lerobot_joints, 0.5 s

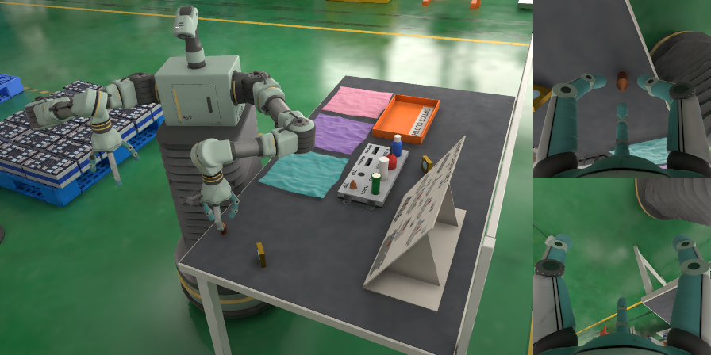R joints 98 44 -74 119 -124 134 119, 407 -197 166, 0 0 -100, 0 100 0, 142, tips 0 -82 147, 71 41 147, -71 41 147. L joints 89 35 -84 99 -130 118 -83, 509 166 60, 0 1 -100, -31 -95 -1, 52, tips 0 34 147, 29 -17 147, -29 -17 147. Torso joints 252. Base. Camera 1561 570 990, -79 -19 -58, -17 98 -9
{"right_j1.pos": 97.5, "right_j2.pos": 44.2, "right_j3.pos": -74.1, "right_j4.pos": 119.4, "right_j5.pos": -124.0, "right_j6.pos": 133.6, "right_j7.pos": 118.6, "right_grip.pos": 100, "right_thumb_x.pos": 0.0, "right_thumb_y.pos": -81.8, "right_thumb_z.pos": 146.7, "right_index_x.pos": 70.7, "right_index_y.pos": 40.8, "right_index_z.pos": 146.7, "right_middle_x.pos": -70.7, "right_middle_y.pos": 40.8, "right_middle_z.pos": 146.7, "left_j1.pos": 88.7, "left_j2.pos": 34.9, "left_j3.pos": -84.1, "left_j4.pos": 99.2, "left_j5.pos": -130.1, "left_j6.pos": 117.6, "left_j7.pos": -83.5, "left_grip.pos": 36, "left_thumb_x.pos": 0.0, "left_thumb_y.pos": 33.6, "left_thumb_z.pos": 146.8, "left_index_x.pos": 29.4, "left_index_y.pos": -17.2, "left_index_z.pos": 146.8, "left_middle_x.pos": -29.2, "left_middle_y.pos": -16.9, "left_middle_z.pos": 146.8, "t1.pos": 252.0, "forward.pos": 0.0, "left.pos": 0.0, "turn_left.pos": 0.0}

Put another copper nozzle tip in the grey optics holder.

{"right_j1.pos": 97.5, "right_j2.pos": 44.2, "right_j3.pos": -74.1, "right_j4.pos": 119.4, "right_j5.pos": -124.0, "right_j6.pos": 133.5, "right_j7.pos": 118.6, "right_grip.pos": 100, "right_thumb_x.pos": 0.0, "right_thumb_y.pos": -81.8, "right_thumb_z.pos": 146.7, "right_index_x.pos": 70.7, "right_index_y.pos": 40.8, "right_index_z.pos": 146.8, "right_middle_x.pos": -70.7, "right_middle_y.pos": 40.8, "right_middle_z.pos": 146.8, "left_j1.pos": 85.7, "left_j2.pos": 34.9, "left_j3.pos": -84.3, "left_j4.pos": 99.4, "left_j5.pos": -131.6, "left_j6.pos": 115.0, "left_j7.pos": -82.1, "left_grip.pos": 37, "left_thumb_x.pos": 0.0, "left_thumb_y.pos": 33.2, "left_thumb_z.pos": 146.7, "left_index_x.pos": 29.3, "left_index_y.pos": -17.1, "left_index_z.pos": 146.9, "left_middle_x.pos": -29.0, "left_middle_y.pos": -16.6, "left_middle_z.pos": 146.7, "t1.pos": 252.0, "forward.pos": -0.1, "left.pos": 0.0, "turn_left.pos": 0.0}
